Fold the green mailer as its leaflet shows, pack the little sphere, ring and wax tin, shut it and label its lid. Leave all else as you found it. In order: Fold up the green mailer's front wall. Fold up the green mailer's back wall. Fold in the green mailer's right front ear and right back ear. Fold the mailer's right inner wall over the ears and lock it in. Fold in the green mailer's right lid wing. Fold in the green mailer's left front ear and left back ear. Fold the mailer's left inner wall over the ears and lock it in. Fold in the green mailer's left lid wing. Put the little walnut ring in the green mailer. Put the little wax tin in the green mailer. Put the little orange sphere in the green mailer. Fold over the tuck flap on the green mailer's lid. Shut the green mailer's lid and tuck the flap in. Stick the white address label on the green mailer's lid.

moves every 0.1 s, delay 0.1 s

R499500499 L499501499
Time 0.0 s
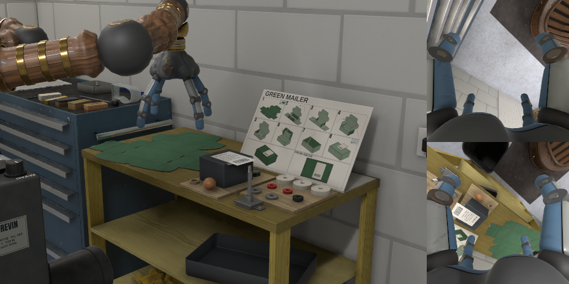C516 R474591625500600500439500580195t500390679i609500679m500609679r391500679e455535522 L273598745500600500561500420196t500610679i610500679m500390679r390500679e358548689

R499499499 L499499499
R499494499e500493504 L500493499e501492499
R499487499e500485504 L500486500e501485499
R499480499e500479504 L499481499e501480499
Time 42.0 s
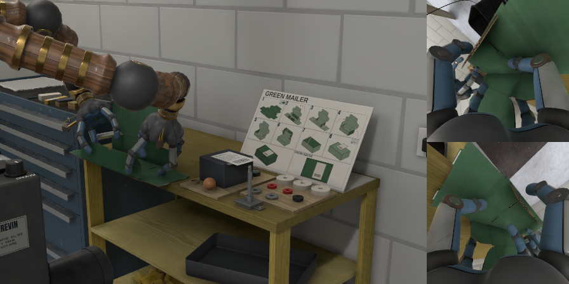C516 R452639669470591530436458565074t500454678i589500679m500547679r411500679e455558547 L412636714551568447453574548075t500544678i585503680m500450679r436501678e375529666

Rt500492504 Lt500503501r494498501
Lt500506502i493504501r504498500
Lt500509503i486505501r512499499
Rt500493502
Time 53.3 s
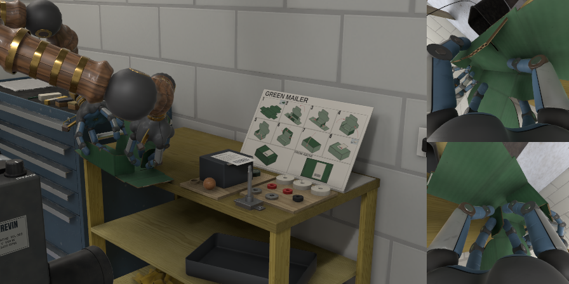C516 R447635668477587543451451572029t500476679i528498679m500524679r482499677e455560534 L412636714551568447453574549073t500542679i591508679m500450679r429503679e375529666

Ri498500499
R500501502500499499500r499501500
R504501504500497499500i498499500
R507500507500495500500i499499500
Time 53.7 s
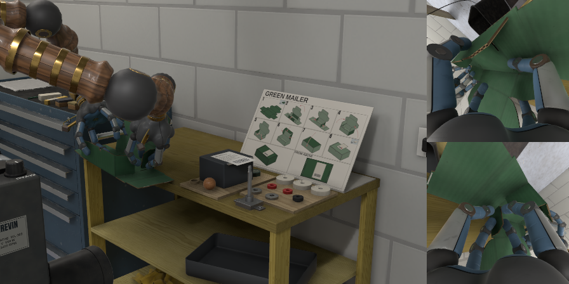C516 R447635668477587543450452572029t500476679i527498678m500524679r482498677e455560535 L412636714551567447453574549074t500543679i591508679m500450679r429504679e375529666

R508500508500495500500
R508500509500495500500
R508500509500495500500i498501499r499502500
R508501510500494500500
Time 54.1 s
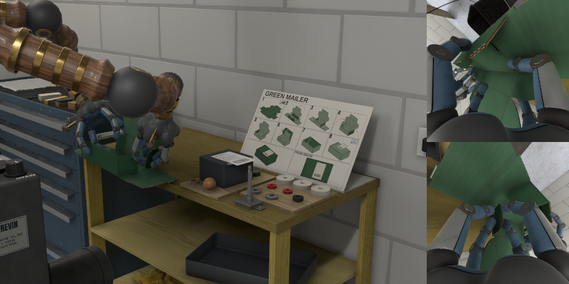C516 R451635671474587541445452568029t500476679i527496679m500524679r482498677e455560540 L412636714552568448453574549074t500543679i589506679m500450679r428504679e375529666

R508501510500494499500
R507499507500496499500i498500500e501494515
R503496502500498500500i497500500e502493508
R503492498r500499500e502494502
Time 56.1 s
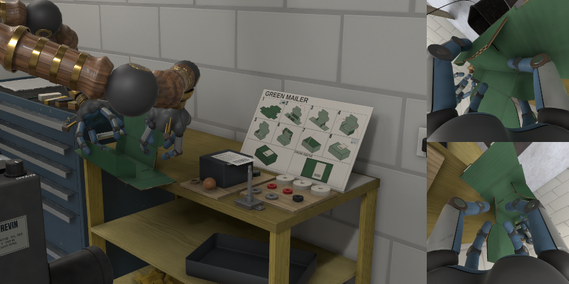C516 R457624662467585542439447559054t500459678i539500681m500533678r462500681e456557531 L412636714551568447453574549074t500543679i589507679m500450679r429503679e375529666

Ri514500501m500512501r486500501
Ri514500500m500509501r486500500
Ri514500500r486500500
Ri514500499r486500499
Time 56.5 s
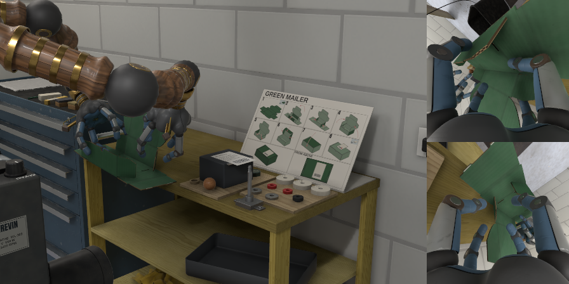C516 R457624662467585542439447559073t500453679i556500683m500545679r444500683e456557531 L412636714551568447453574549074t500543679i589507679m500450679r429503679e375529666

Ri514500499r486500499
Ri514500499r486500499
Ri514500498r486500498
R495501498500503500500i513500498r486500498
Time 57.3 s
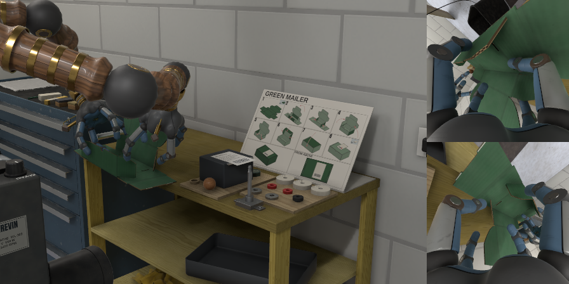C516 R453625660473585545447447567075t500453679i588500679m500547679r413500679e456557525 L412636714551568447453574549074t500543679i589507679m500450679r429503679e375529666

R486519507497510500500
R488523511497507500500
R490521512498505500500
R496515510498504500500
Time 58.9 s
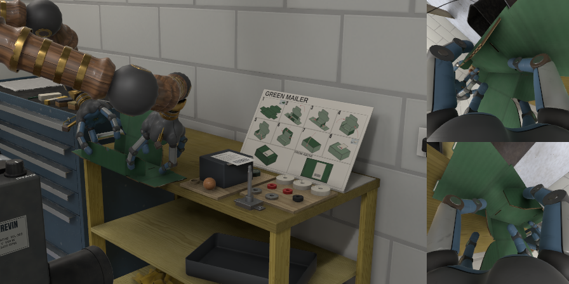C516 R453637671471589536441454566075t500453679i581502680m500547679r411500679e455559544 L412636714552568447453574549075t500544679i585506680m500450679r428503679e375528666

R497507498496498499500i508498499
R498509500i507499499
R498506500
Rt500497502
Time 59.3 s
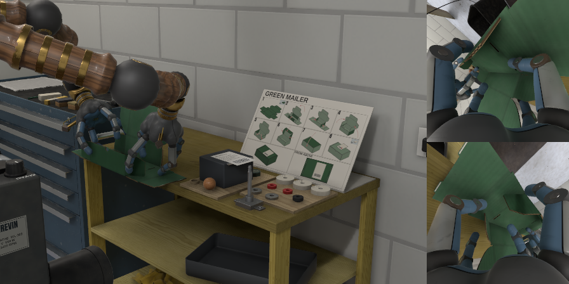C516 R452638669471591530437458565073t500455678i588500679m500547679r411500679e455557547 L412636714552568447453574549075t500544679i585506680m500450679r428503679e375529666

Rt500495502
Rt500492503
Rt500490503 Lt500501500i506496501r507495500
Rt500489504 Li506495500r511492499
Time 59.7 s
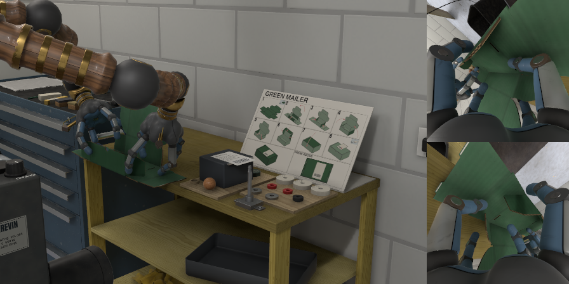C516 R452638669471591530436459565073t500455678i590500679m500547679r411500679e455557547 L412636714552568447453574549075t500544679i586506680m500450679r428503679e375529666

Rt500488503 Lt500501499i507493500r514489499
Rt500487503 Lr516490498
Lt500508502i497497502r515493498
Rt500488502 Lt500512504i491502502r512498498
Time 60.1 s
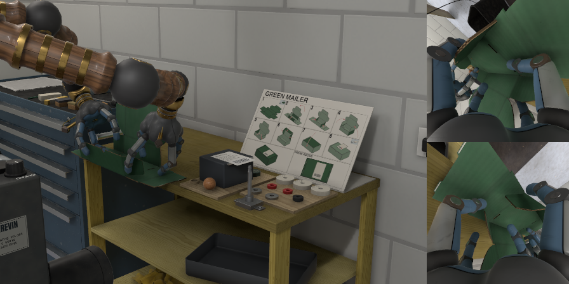C516 R452638670472591530436459565075t500453679i590500679m500547679r411500679e455557547 L412637714552567447453574548071t500540676i596500680m500450679r435496679e375529666

Rt500490502
Rt500491501 Lt500505503i494504500r496505500
Rt500493501 Lt500507504i493505500r493507501
Rt500494501 Lt500509504i492506499r491508500
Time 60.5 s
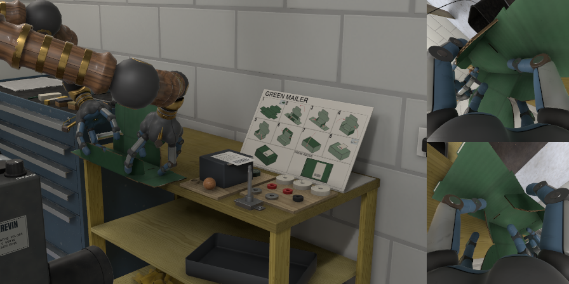C516 R452638670472591530436459565075t500453678i590500679m500547679r411500679e455557547 L412636714551567447453574548073t500542678i593503680m500450679r434499679e375529666

Rt500494502 Lt500512504i490507500r495507500
Rt500495503 Lt500514503i488506500r504504499
Rt500495504 Lt500515503i487504501r513499499
Rt500495505
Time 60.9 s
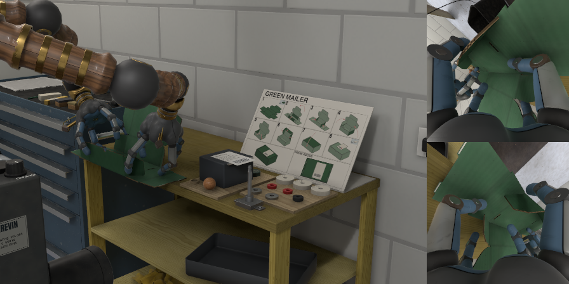C516 R452638669471591530436459565074t500454678i590500679m500547679r411500679e455557547 L412636714551568447453574549074t500543679i590507679m500450679r424505679e375529666

Rt500494504
Rt500492503
Rt500490501
Rt500489499
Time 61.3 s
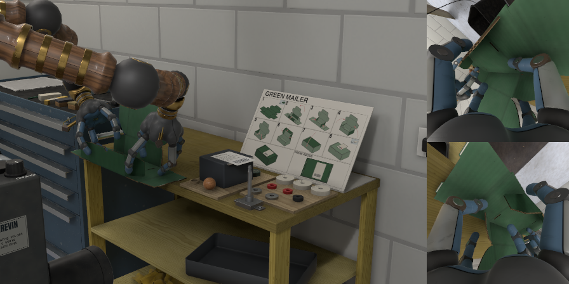C516 R452638669472591530436459565073t500455680i590500679m500547679r411500679e455557547 L412636713551568447453574549075t500544679i588507680m500450679r430504679e375529666

Rt500488498 Lt500501500i497488498r504493500
Li499488498r506490500
Li499488498r508488500
Rt500492504 Lt500506502i495489498r510490500
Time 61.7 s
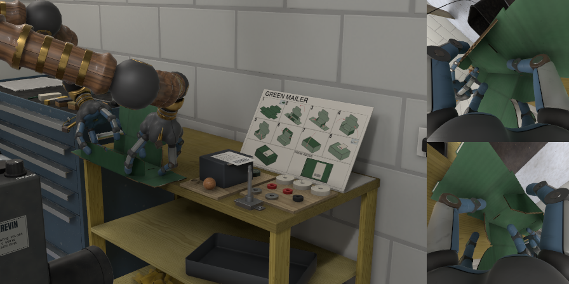C516 R452639670471591530436459565076t500451676i590500679m500547679r411500679e455557547 L412637714552567447453574548071t500540677i590499678m500450679r430498679e375529666

Rt500495506 Lt500511504i489492500r512494500
Rt500502506 Lt500516505i484497501r512500500
Rt500504505
Rt500502504 Lt500505501i497507501r497506499
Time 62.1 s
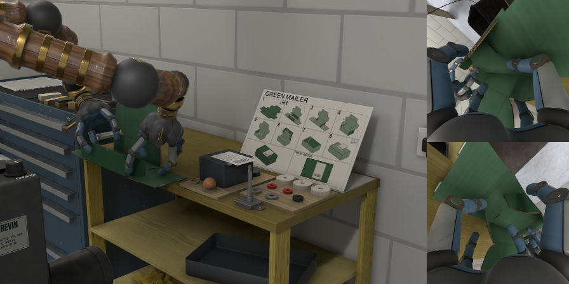C516 R453638669472591530436459565073t500454680i590500679m500547679r411500679e455557547 L412636714552567447454574549072t500541678i586494678m500450679r435496680e375529666

Rt500499502 Lt500506501i497511502r495508498
Rt500493499 Lt500508502i496512503r493509497
Rt500489496 Lt500509503i493512503r497509497
Rt500490496 Lt500511503i489508502r504505498
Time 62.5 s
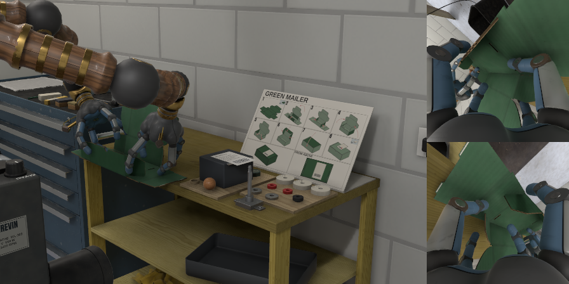C516 R452638669472591530436459565070t500457680i590500679m500547679r411500679e456556547 L412636714551567447454574549073t500543678i589504679m500450679r426504678e375529666

Rt500490495 Lt500512504i486502501r512499500
Rt500488499
Rt500490503
Rt500497507
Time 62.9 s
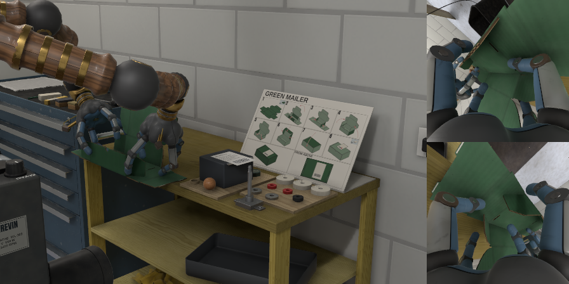C516 R452639670471591530437458565078t500450673i590500679m500547679r411500679e455557547 L412636714551567447453574548074t500543678i586505680m500450679r430505678e375529666

Rt500502506
Rt500501504
hold
R496503501
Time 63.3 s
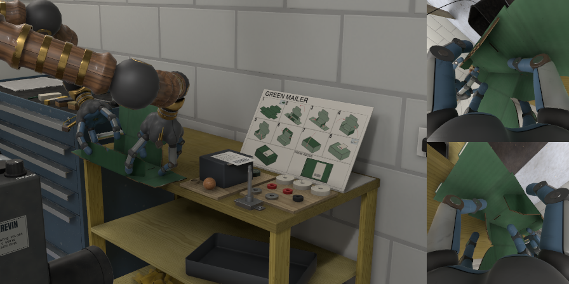C516 R453638669472591530437459565074t500454678i590500679m500547679r411500679e455557547 L412636714551567447453574549074t500543679i586505680m500450679r431505678e375529666

R495499501
R494496499501501501500
R493498495501503501500
R494501493500504501500
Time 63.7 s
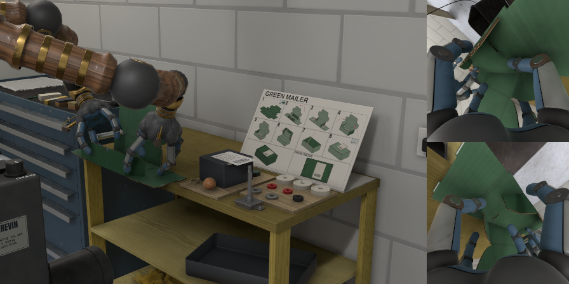C516 R451637669472591530437458566076t500451680i590500679m500547679r411500679e456557546 L412636714551567447453574548074t500543678i586505680m500450679r431504678e375529666

R496505495500503501500
R497506499
R498505500
R498504501500500500500
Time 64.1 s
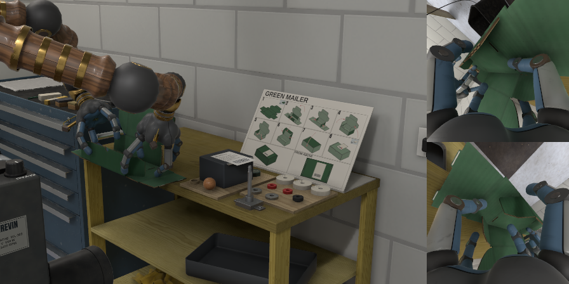C516 R450638667472591531440458568074t500454679i590500679m500547679r411500679e455558543 L412636714551567447453574549074t500543679i586506680m500450679r431505678e375529666

hold
hold
Lt500503500i504500500r503492502
Li507500500r504488502
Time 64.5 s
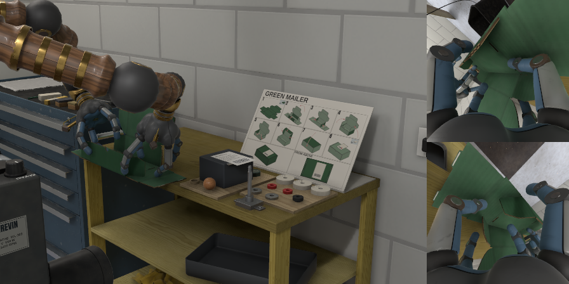C516 R450639667473591531440459568073t500455679i590500679m500547679r411500679e455558543 L412636714551567447453574549074t500543679i586506680m500450679r431505678e375529666

Lt500504500i508500499r506488502
Lt500507502i502501500r509489501
Lt500511503i494502501r512495499
Lt500514504i486503501r512500498
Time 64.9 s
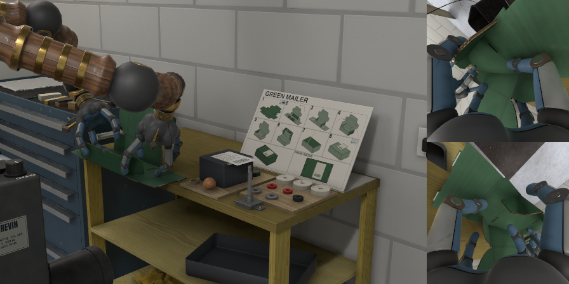C516 R450639667473591531440459569073t500455678i590500679m500547679r411500679e455558543 L412637714551567447453574548072t500541677i596505679m500450679r431494681e375529666

hold
Lt500504502i493499501r498507498
Lt500505503i491498501r495509497
Lt500506503i489497502r494512496
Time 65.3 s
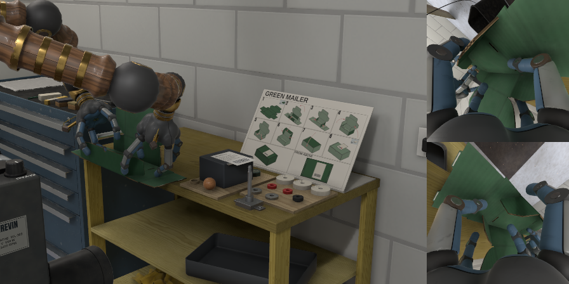C516 R450639667473591531440459568073t500455678i590500679m500547679r411500679e455558543 L412636714551567447453574549073t500542677i591506679m500450679r433498679e375529666

Lt500508504i487498502r498510497
Lt500511504i486499502r505505499
Lt500514504i487500502r511498501
hold
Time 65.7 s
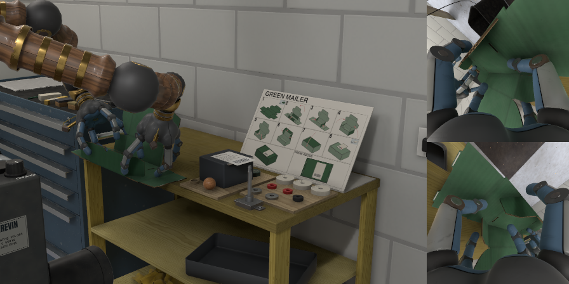C516 R450639667473591531440459568073t500455678i590500679m500547679r411500679e455558543 L412636714551568447454574549073t500542679i587504681m500450679r426508677e375529666

hold
hold
Lt500504500i503501499r511491502
Lt500505499i505501498r510488502
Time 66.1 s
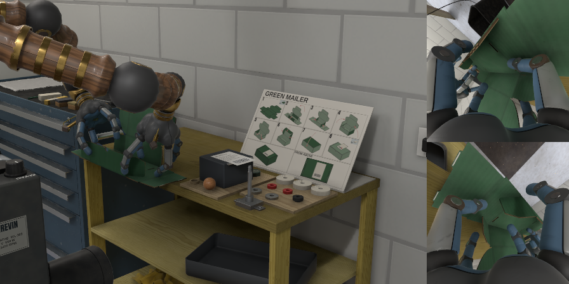C516 R450639667473591531440459568073t500455678i590500679m500547679r411500679e455558543 L412636714551567447454574549073t500542679i586505681m500450679r430506678e375529666

Lt500507499i506502497r510488502
Lt500510501i501502498r513488500
Lt500513503i493502500r516492498
Lt500515505i487501502r516496497
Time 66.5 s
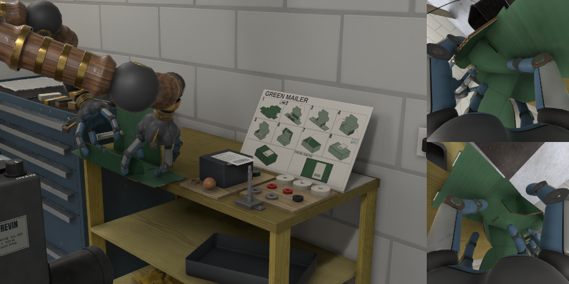C516 R450639667473591531440459569073t500455678i590500679m500547679r411500679e455558543 L412637714552567447453574548073t500542676i595506678m500450679r435495681e375529666

hold
hold
Lt500502504i493498503r496510498
Lt500503504i492496503r493512497
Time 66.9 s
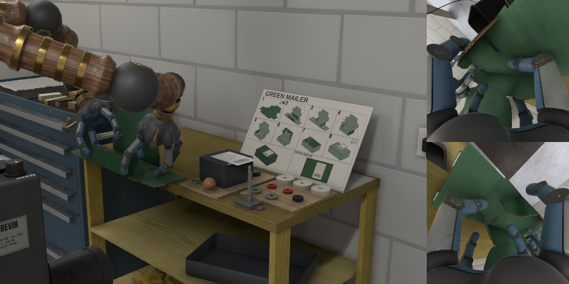C516 R450639667473591531440459568073t500455678i590500679m500547679r411500679e455558543 L412636714551567447453574548074t500543677i590507679m500450679r440495680e375529666

Lt500504505i492495504r493512497
Lt500507504i489496503r498510497
Lt500510503i488498502r507504499
Lt500514501i490500500r513498500
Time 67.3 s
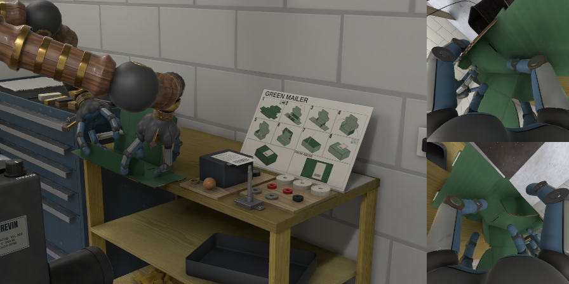C516 R450639667473591531440459568073t500455679i590500679m500547679r411500679e455558543 L412636714551568447454574549071t500541680i589504682m500450679r429507677e375529666

hold
hold
hold
hold
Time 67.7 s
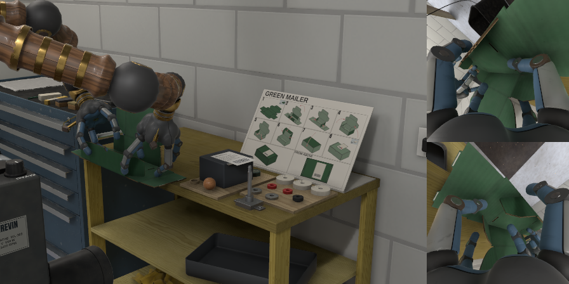C516 R450639667473591531440459568073t500455678i590500679m500547679r411500679e455558543 L412636714551567446454574549073t500542678i588505681m500450679r434507677e375529666

hold
Ri486500500r515500500
Ri481500501r519500501
Rr513500502
Ri488500502r509500503
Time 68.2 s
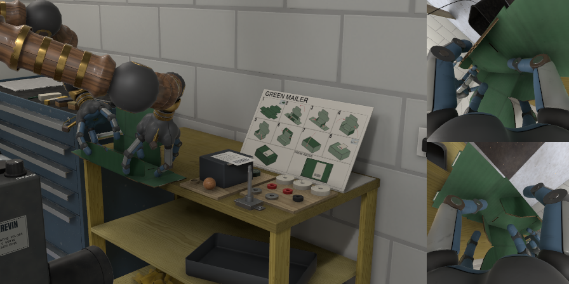C516 R450639667473591531440459568073t500455678i579500679m500547679r422500679e455558543 L412636714551567446454574549073t500542678i588505681m500450679r435506677e375529667

Ri488500501r509500502
Ri488500501r511500501
Ri488500500r512500501
Ri488500500r512500500
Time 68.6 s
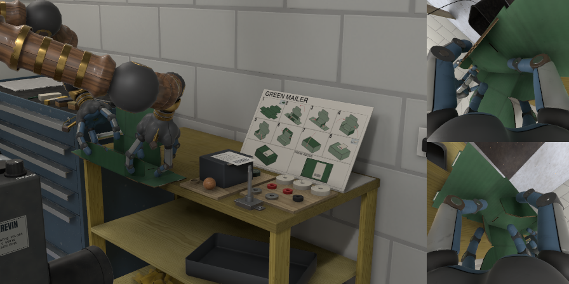C516 R450639667473591531440459568073t500455678i564500681m500547679r434500682e455558543 L412636714551567446454574548073t500542678i588505681m500450679r435506677e375529667

Ri488500500r512500500
Ri488500500r512500500
Ri488500500r512500500
Ri488500499r511500500
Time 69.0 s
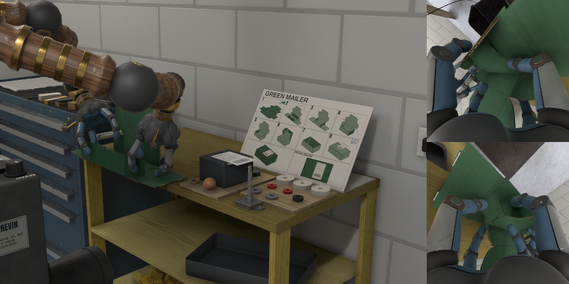C516 R450639667473591531440459568073t500455678i551500681m500547679r447500682e455558543 L412636714551567446454574548073t500542678i587505681m500450679r435506678e375529667

Ri487500498r512500499
Ri486500497r513500498
Ri485500496r514500497
Ri485501495r515500495
